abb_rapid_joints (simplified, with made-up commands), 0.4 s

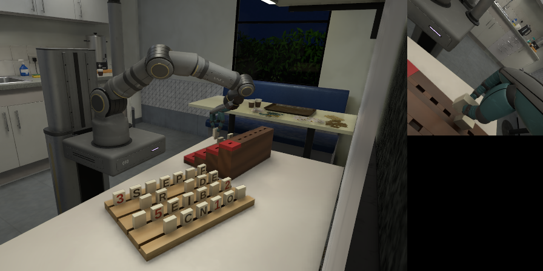R joints -4 50 47 74 -4 92 -125, 369 269 960, -1 0 -100, -99 16 1, 3, tips 13 28 104, 13 50 105, 5 38 52. Torso joints 551. Base. Camera 842 -627 1274, -48 81 -32, 85 52 4
MoveAbsJ [-4.1,50.1,46.5,73.5,-4.3,91.7,-124.5], v10, fine, tool0;
g_MoveTo 2.6;
Set_thumb [12.6,28.4,104.0];
Set_index [13.3,49.5,105.0];
Set_middle [5.5,37.7,52.5];
Set_torso [550.7];
Set_base [0.0,0.0,0.0];

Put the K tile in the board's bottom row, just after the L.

MoveAbsJ [-3.9,51.8,45.1,76.8,-5.3,85.7,-124.2], v80, fine, tool0;
g_MoveTo 0.0;
Set_thumb [12.8,34.7,102.2];
Set_index [14.1,43.5,102.5];
Set_middle [5.4,37.7,53.2];
Set_base [-0.1,0.1,0.0];
